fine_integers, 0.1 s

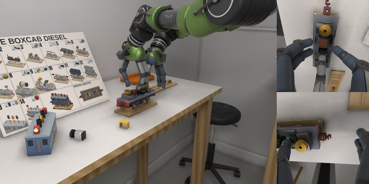R 554 -89 68, 1 13 -99, -1 -99 -13, 126, tips 0 -75 146, 12 74 146, -12 74 146. L 554 23 101, -3 0 -100, 100 -2 -3, 39, tips 0 29 145, 12 -28 146, -12 -27 147. Base. Camera 26 689 351, 58 -76 -31, -79 -61 2
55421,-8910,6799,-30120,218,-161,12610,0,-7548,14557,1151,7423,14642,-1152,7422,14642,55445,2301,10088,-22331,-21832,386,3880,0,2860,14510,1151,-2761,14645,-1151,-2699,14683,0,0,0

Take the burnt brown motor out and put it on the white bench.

55210,-9237,5995,-30508,253,-51,11718,0,-5838,15096,1152,7412,14650,-1152,7412,14650,55530,2240,9006,-22318,-21829,386,3099,0,2256,14410,1151,-2233,14595,-1151,-2135,14583,-13,2,0
